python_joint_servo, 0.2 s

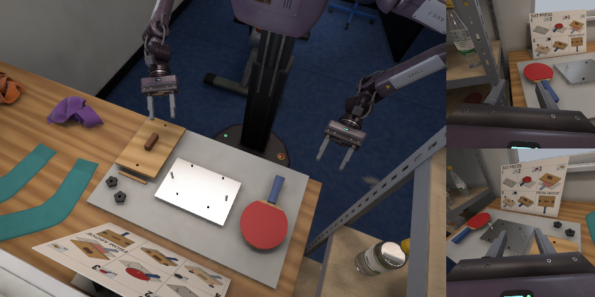R joints -36 41 5 124 -19 -7 -140, 454 -208 212, 80 47 -38, 48 -87 -9, 55. L joints 38 82 -124 119 69 -10 -133, 372 321 174, 94 -13 -32, -18 -97 -14, 60. Torso joints 892. Base. Camera 901 170 910, -50 -19 -84, -40 92 3
right.servo_j([-0.620, 0.720, 0.089, 2.162, -0.338, -0.114, -2.448])
right.gripper.move(0.055)
left.servo_j([0.672, 1.433, -2.168, 2.085, 1.207, -0.181, -2.315])
left.gripper.move(0.060)
torso.move(0.892)
base.move(0.000, 0.000, 0.000)

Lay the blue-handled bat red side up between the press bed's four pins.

right.servo_j([-0.641, 0.646, 0.038, 2.129, -0.222, -0.213, -2.534])
left.servo_j([0.669, 1.277, -2.093, 2.054, 1.168, -0.388, -2.297])
